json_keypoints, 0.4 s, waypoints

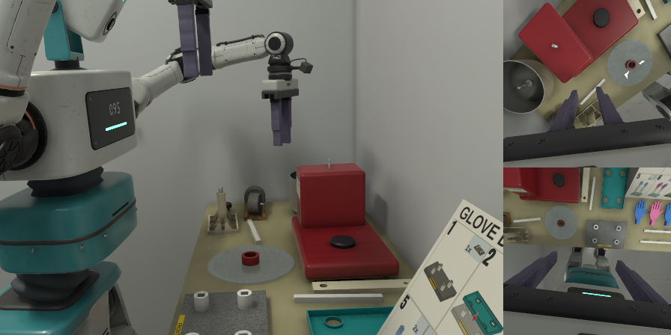R 300 56 1285, 0 0 -100, 0 -100 0, 128. L 441 429 1086, -1 0 -100, -45 -89 1, 40. Base. Camera 476 -790 1281, -10 97 -22, 99 9 -5
{"right": {"points": [299.5, 55.5, 1405.4, 299.6, 129.9, 1285.6, 299.7, -18.1, 1285.2]}, "left": {"points": [441.7, 429.3, 1206.1, 427.6, 402.0, 1086.3, 454.4, 455.7, 1085.9]}, "base": [0.0, 0.0, 0.000]}

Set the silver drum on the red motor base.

{"right": {"points": [299.6, 55.6, 1405.2, 299.6, 129.8, 1285.4, 299.7, -18.2, 1285.1]}, "left": {"points": [466.5, 566.3, 1119.1, 444.8, 545.4, 999.1, 488.5, 586.5, 999.0]}}
